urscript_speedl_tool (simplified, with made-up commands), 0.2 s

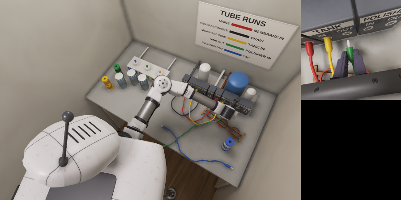R 316 1117 485, 26 87 41, 84 1 -55, 13. Base. Camera 1993, -13 87 47, 99 15 0

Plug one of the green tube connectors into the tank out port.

speedl(in_tool([0.004, 0.004, 0.002, 0.00, 0.00, 0.00]), a=5)
rq_move(254)
set_base([0.000, 0.000, 0.00])
